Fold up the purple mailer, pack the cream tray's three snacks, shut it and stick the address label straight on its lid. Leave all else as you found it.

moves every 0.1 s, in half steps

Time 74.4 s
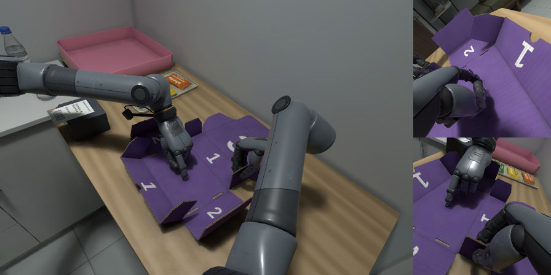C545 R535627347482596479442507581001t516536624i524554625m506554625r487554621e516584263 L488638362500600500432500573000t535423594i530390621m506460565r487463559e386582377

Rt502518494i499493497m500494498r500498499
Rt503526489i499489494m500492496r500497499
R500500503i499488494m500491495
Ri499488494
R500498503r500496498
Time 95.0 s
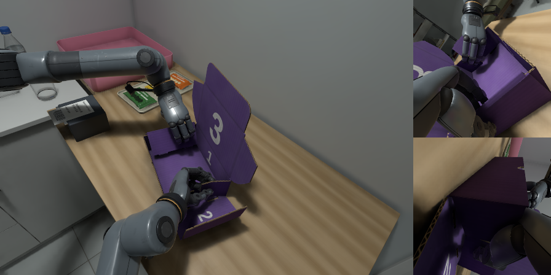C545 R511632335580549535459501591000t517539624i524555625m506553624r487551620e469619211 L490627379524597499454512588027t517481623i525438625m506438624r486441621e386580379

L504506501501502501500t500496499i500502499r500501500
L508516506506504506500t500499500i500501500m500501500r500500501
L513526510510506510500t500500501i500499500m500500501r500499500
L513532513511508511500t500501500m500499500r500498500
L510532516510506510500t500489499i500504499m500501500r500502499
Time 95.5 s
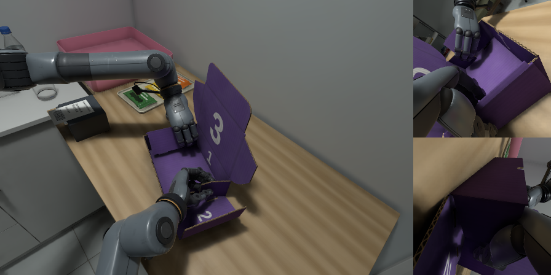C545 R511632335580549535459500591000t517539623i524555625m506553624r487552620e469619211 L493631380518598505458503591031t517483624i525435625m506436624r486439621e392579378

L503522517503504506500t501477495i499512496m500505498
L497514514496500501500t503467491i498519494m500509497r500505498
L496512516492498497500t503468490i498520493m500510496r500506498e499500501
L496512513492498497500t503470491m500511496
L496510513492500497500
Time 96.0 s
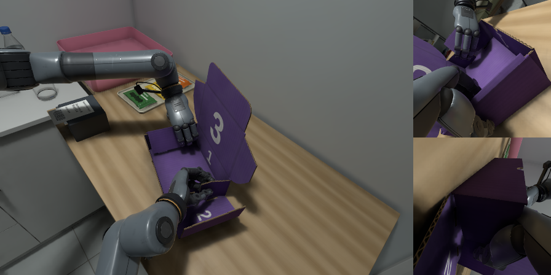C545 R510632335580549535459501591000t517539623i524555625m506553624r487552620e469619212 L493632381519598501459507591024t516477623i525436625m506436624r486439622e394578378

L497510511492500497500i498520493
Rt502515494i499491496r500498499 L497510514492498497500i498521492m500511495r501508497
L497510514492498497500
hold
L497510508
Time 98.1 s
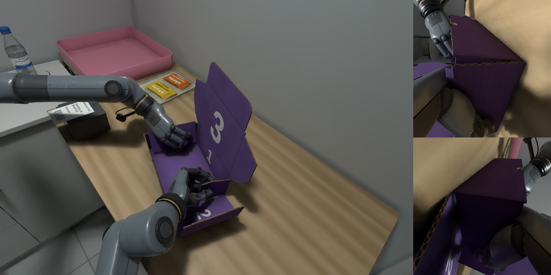C545 R510632335580549535459501591000t517539623i524554624m506553624r487552620e469619212 L492633382570566527460504591022t517476623i525436624m506439623r487444620e366589372

L504526510506498494500t501483496i499512497m500502499
hold
hold
L504518510497498508500t502485497i499512497
L503512508493498518500t501488498i499510498m500502500
L503506508493498521500t501490498i499509498m500501500
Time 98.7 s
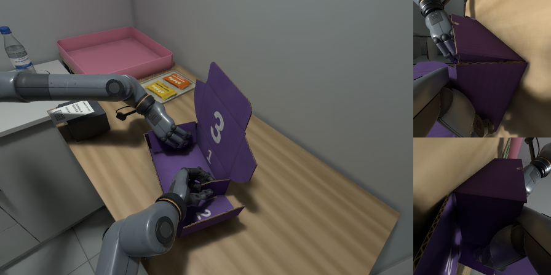C545 R510632335580549535459501591000t517539623i524554624m506553624r487552620e469619212 L492633382566571526460504591023t516476623i525435625m506439623r487444620e368588373

L501502507491500523500t501493499i499507499r500499500
L501500507490500527500t500497500i500502500m500501500r500501500
L503500506489500531500t499500500i500500499m500500499r500500499
L504504504489498534500t500500499i500499499m500499499r500499500
L506506503487498535500t500501499i500499499m500498500r500498500
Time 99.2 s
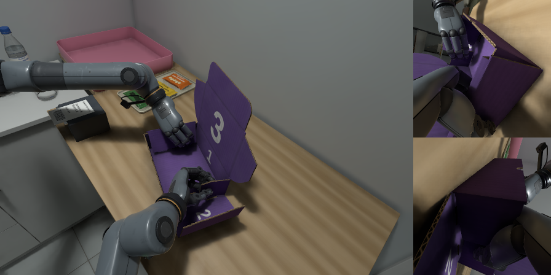C545 R510632335580549535459501591000t517539623i524554624m506553624r487552620e469619212 L492632382546587518459503591027t516478623i525433625m506437623r486442620e377583377

L506506503487500535500i500499500r500498500
L507506501487500535500t501494500i500503500m500499501r500498500
L507506501487500532500t502481497i499509498m500503500r500501500
L506506500487500527500t503471492i499515495m500506498r500503499
L503504500486500514500t503469490i499515495m500508497r500504499
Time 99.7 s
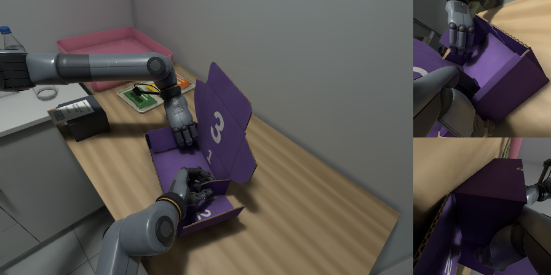C545 R510632335580549535459501591000t517539623i524554624m506552624r487552620e469619212 L493633382519598507459501591022t516475623i525437624m506437624r486440620e393579378

L500504500487500501500t504470490i499514496m500508497r500505498
L499504501486500497500i499512496m500508497
L499504501484500496500
L500504503484500493500r500506498
L500504503484500493500t504474491
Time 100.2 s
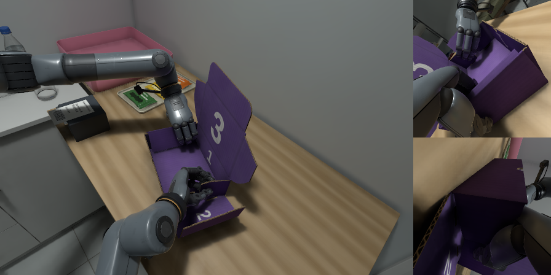C545 R510632335580549535459500591000t517539623i524554624m506552624r487552620e469619212 L492633383521598496460513591017t516471622i525438624m506438624r486439621e394580377

L499504504486498494500i499512495
L499504504486498494500
Lt505476492m500509496r501509497
hold
hold
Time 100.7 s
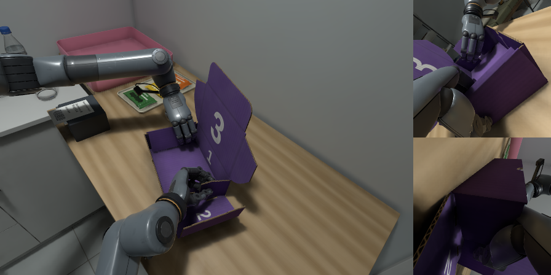C545 R510632335580549535459500591000t517539623i524554624m506552624r487552620e469619211 L492633383524596488460521589016t515470622i525438624m506438624r486438621e395581377

L499504499507498487500t505480494i499510496
L497506497517496477500t504483495i499509497m500508496e445508504
L496506496521494473500t504484496i499508497
L494506497523494472500t504485497i499507498m500507497
Rt501515495r500497498 L494508497523496472500t503485496m500506497
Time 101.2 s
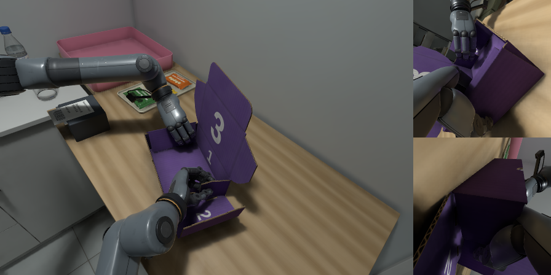C545 R511632335580549535459500591000t517539623i524554624m506552624r487552620e469619211 L492633383541591505461513591017t516471623i525439623m506439623r486440621e382583377

L496508499524496473500i500506499
L496508499526494472500t503485496m500505498r500505498
L496508499523496472500t503486496
L497510500517498477500m500504498
L499510501511498483500t502486496
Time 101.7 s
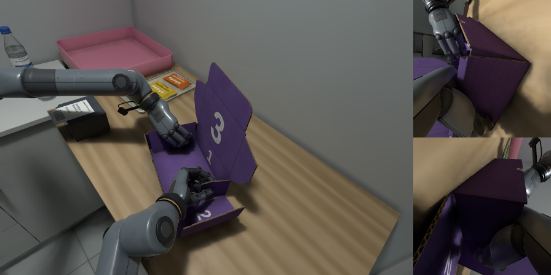C545 R510632335579549535459501591000t516539623i524554624m506552624r487552620e469619211 L492633382561576524460504591017t517472623i525438624m506440623r486443620e370587374

Rt502515495r500498499 L500512503507498484500i500506498
L501514504506498486500
L501516504506498486500
L503518506507498487500
L503520506504500490500
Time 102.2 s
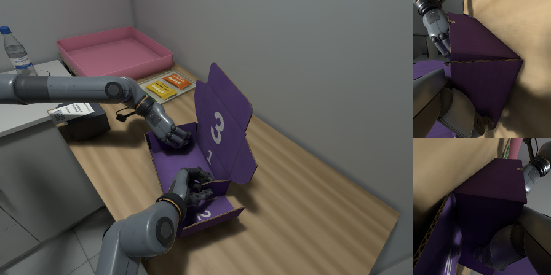C545 R510632335580549535459500591000t517539623i524554624m506552624r487552620e469619212 L492633383568567529458503591016t518471623i525438624m506440622r487443620e366590372

Lt500485496i499507498m500501500r500500501
hold
hold
L501514504497502503500t500493498i500504499m500501500
L501508504493502513500t500501500i500501500r500501499
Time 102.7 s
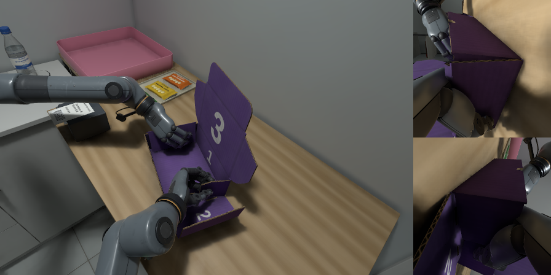C545 R510632335580549535459500591000t517539623i524554624m506552624r487552620e469619212 L492633383566569528459502591016t517471623i525437624m506439623r486442621e367589372

L503502503490502516500i500501500m500501500
L500496503490500518500i500500499m500500499r500500499
L500494503489500523500t501500500i500499500m500499500r500499500
L503496503489500528500t501500500i500499500m500498500r500498500
L506498500489500531500t500502500i500498500m500497500r500496500
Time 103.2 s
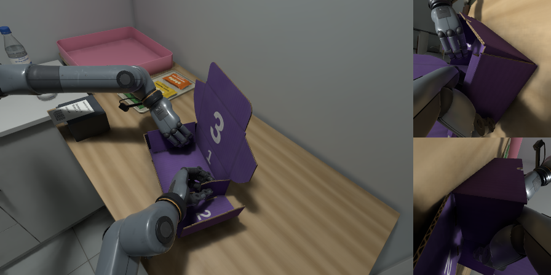C545 R510632335580549535459501591000t517539623i524554624m506552624r487552620e469619211 L492633382550584520459503591022t518475623i525435624m506438623r486441620e375585376

L507500499487500532500m500497500
L508502497487500535500t500501499i500499499
L510502499487500535500t499499500i500498500m500499501r500501501
L508502500487500530500t499500501i500498501m500502502r500503501
L506502500486500523500i500497501r500498501
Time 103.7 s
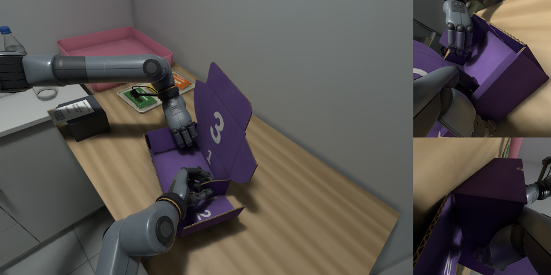C545 R510632335579549535459500591000t517539623i524554624m506552624r487552620e469619211 L493633382522597509459501591029t517478623i526431624m506435624r486439621e390580378

L503502503486500511500m500504500r500498500
L500502506484500499500t500496500i500501500m500501500r500501500
L497502506482500493500t501484497i499508499m500503499r500502499
L497502506482500493500t502473492i499514496m500507497r500504499
L499502507482500493500t504468489i499516495m500510496r500505498
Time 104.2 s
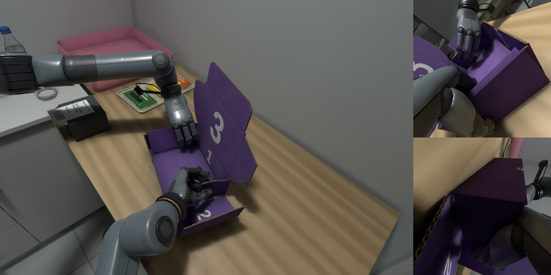C545 R510632335580549535459501591000t517539623i524554624m506552624r487552620e469619211 L492633382521598494459515590019t517473623i525437624m506437625r486438621e394581377

L500500506482500490500t504473490i499511496m500510495r500506498
L500498503482500490500t504475491i499512496m500511495r501507497
L500498503483500491500r501508497
L501498501489500494500t504478492
hold
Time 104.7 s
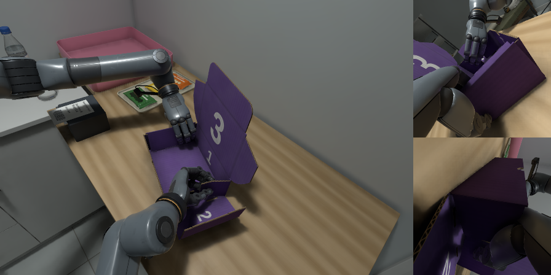C545 R510632335580549535459500591000t517539623i524554624m506552624r487552620e469619211 L492634384527594480461529587011t516467622i525440623m506439624r486438621e396583376

hold
hold
L500500497511496489500t504480493i499510497e469502506
L499500496523494480500t504483494i499508497m500509496
Rr500499500 L496498493527494476500t504485495i500507497
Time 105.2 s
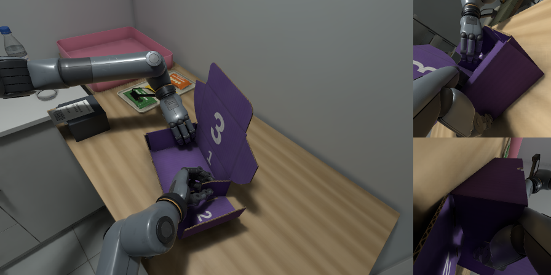C545 R511632335580549535459500591000t517539623i524554624m506552624r487552620e469618211 L492634383535593491462523589011t517467622i525440623m506439624r486439621e390583376

L497498494526494475500t503486496i500506498m500508497
L497500494527494473500t502487496i500505498m500507497r500506498
L497502494528494475500i500504499r500505498
L496502496527494476500t501486496i500503499m500506497
L497502497526494477500t501487496e453506493
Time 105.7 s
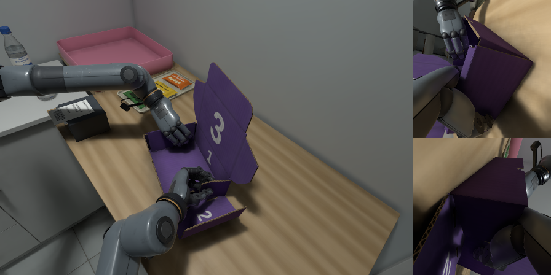C545 R511632335580549535459500591000t517539623i524554624m506552624r487552620e469618211 L491634383555582517460508591012t518469622i525440623m506441624r486441620e375587375

L500504497521496479500r500503499
L500504497514498483500t501486496i500505499m500507497
L500506500509498486500m500507498
L501506501507498487500
L501508501506498489500
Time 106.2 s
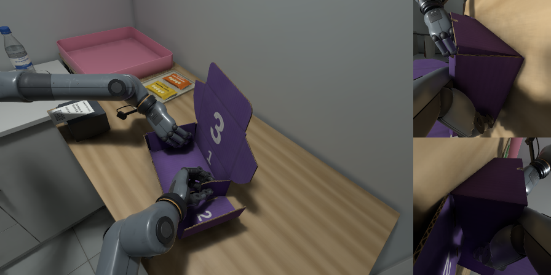C545 R511631335580549535459500591000t517539623i524554624m506552624r487552620e469619211 L492634383565571527459503591012t519469623i525440623m506442624r486443620e368588373

L503512503506500489500
L503516503506500486500
L503520503506500486500t498485496r500501500
Lt499484495m500504498r500499501
L500522503503502489500
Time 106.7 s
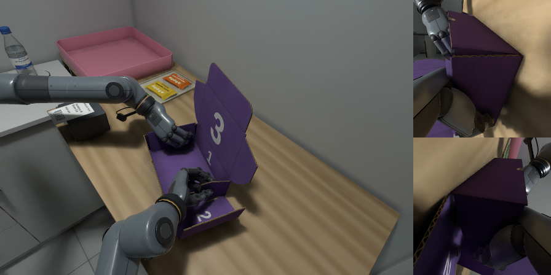C545 R510632335580549535459500591000t517539623i524554624m506552624r487552620e469618211 L492633383567568529458503591011t520468623i525441623m506442624r486442620e367589372

hold
Lr500501500
Lt499486496i500504499m500504498
L501524501t498490497i500502500m500503499
L501526501t498492498i500501500m500502499
L501530501t498493498i500500499
L501532501t498494499i500499500
Lt498495498m500501499
Lt498495499m500501500
L500532503t499496499
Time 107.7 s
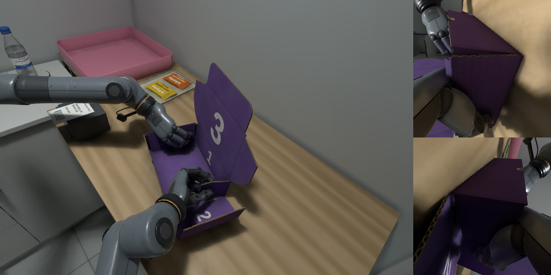C545 R510632335580549535459500591000t517539623i524554624m506552624r487552620e469619211 L492633383567568529458502591013t519469623i525439624m506441624r486442621e367589372

Lt499496499
Lt499497499
Lt500499500m500501500
Lt500501500i500499500m500499500r500499500
hold
Lt500499500
L497524503500502492500t500500499i500499500m500499500r500499500
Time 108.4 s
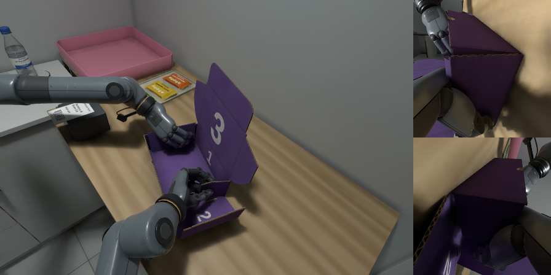C545 R510631335580549535459500591000t517539623i524554624m506552624r487552620e469619211 L492633383568568529458503591016t518471623i525438624m506440625r486442621e367590372

L497518503497502494500t500504500i500496500m500496500r500496500
L499510504494502494500t499509500i501491500m500490499r499488500
L497500506494502494500t499504500i500496500r499492500
L496490504494502497500t499506500i501492501m500491500r499490500
L496478504493502501500t499508501i501487501m500490501r499489500
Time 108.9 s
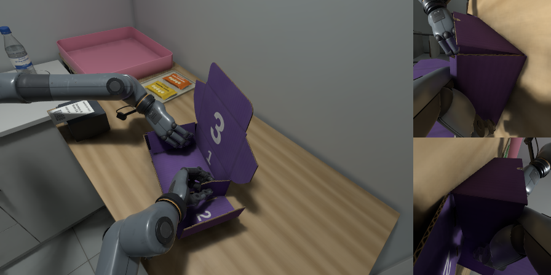C545 R510632335580549535459500591000t517539623i524554624m506552624r487552620e469619211 L492632383567570525459507591033t517478623i526429624m506429624r485431621e367589372

L493448501489502511500t500507500i501487500
L489420497484504521500t500504500i501491499m500496500
L484406496483504525500e513444533
L484412496484502524500i500502500e515446530
L490446499490502516500i499506501
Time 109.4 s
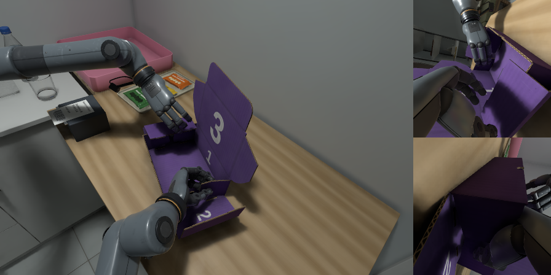C545 R510632335580549535459500591000t517539623i524554624m506552624r487552620e469619211 L488612382554583514459511591050t517485623i527415624m506422624r485421621e369578379

L497482500
Rt501514495i499490496r500497499 Li500504500
L501502501
hold
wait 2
L503502500
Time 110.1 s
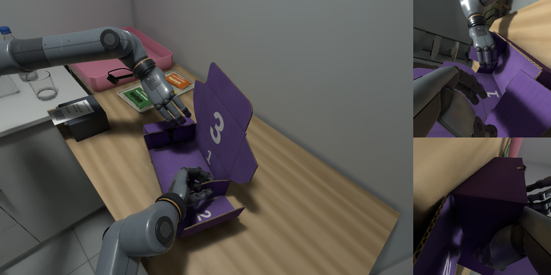C545 R510632335580549535459500591000t516539623i524554624m506552624r487552620e469619211 L487610382552584512460512591047t517485623i526422625m506422624r485421621e370577379

hold
L501502501
hold
hold
L493500487492482503500t500495500i500505500m500505500r500505500
L487500476484464504500
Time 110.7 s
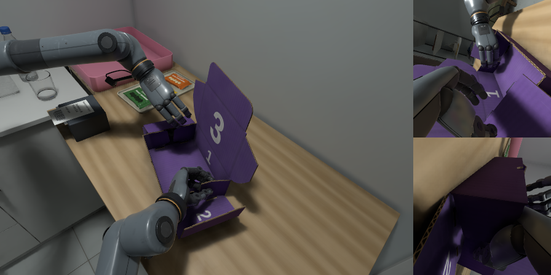C545 R510632335579549535459500591000t516539623i524554624m506552624r487552620e469619211 L487610380550586513451515586042t517482624i526424625m506424624r485424621e368577379

L485502470483456506500i500505500m500505500r500505500
L485502470483456506500t499500500i500501500m500500501r500503500
L485502470483458506500t500495500i500503500m500501500
L485502470482458504500t500499500i500501500
L487500470482458504500t501496499i500502499m500503499
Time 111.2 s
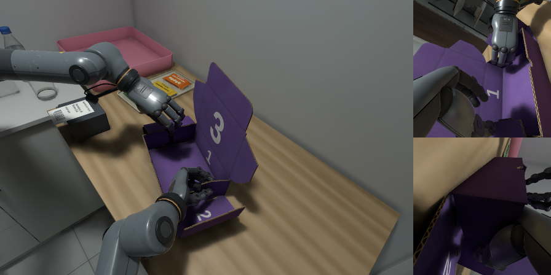C545 R510632335580549535459500591000t516539623i524554624m506552624r487552620e469619211 L482611372539591517421523556034t517478623i526429624m506427625r485428621e357576376

L487500470482458504500t500501500i500500501m500501500
L487500470483458506500t500501500i500499500
L485502470483456506500
L486500472483456506500
L486500474483458506500
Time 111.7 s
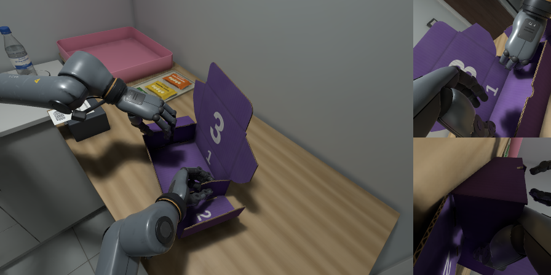C545 R510632335580549535459500591000t516539623i524554624m506552624r487552620e469619211 L477611364527595515404525517034t517479623i526428624m506428625r485428621e354586370

L486500474482458504500
L485500473482458504500
L486502472483458506500
L487504473484458507500t500498500i500502500m500502500r500502500
L489510475486462506500i500501500m500501500
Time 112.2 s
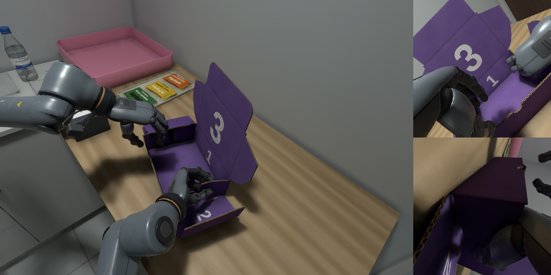C545 R510632335580549535459500591000t516539623i524554624m506552624r487552620e469619211 L473611356518598508405519474032t517478623i526429624m506429625r485429621e357598362

L492520480487468504500t500493499i500503500m500502500r500505500
L497540489492478503500t500497500i500503500m500504500
L506554497496490501500t500497500i500504500m500505500r500504500
L507554501t500498501i500504501m500505500r500504500
L506544503t500497500i500504500m500505500r500504500
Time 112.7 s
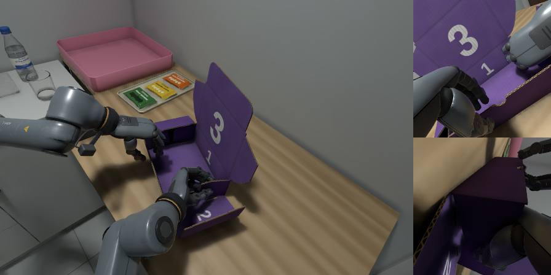C545 R510632335580549535459500591000t516539623i524554624m506552624r487552620e469619211 L473623354515599504409516461022t517473624i525434625m506435625r486435621e358604356

L504526501t500497500i500505500m500505500r500504500
Lt500496500i499506500m500505500r500504500
Lm500505500r500504500
Lt500496500i499505500m500505500r500504500
Lt500496500i499506500m500505500r500504500
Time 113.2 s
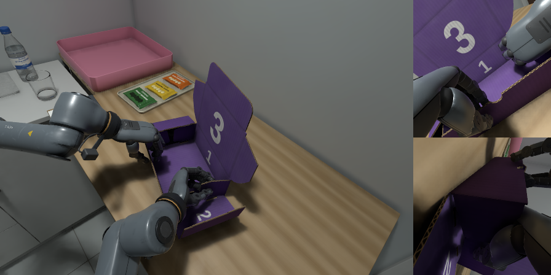C545 R510632335580549535459500591000t516539623i524554624m506552624r487552620e469619211 L473625354515599504409516461009t517467623i525442625m506443625r486442621e357605355

Lt500496500i499506500m500505500r500505500
Lt500496500i499506500m500505500r500505500
Lt500496500r500505500
Lt500499500m500501499
L501500501t501493498i500505498m500503499r501506500
Lt501486495i499509496m500504498r500502499
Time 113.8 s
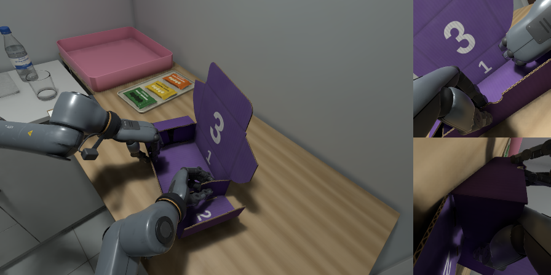C545 R510632335580549535459500591000t516539623i524554624m506552624r487552620e469619211 L473625354515599504409516461000t517464624i524448625m506447625r487448621e357604355

Lt502481493i499510495m500505497r500503499
Lr500504498
Lt502481493i499510496m500506497r500503499
R501504499499502501500
R503504494497506508500
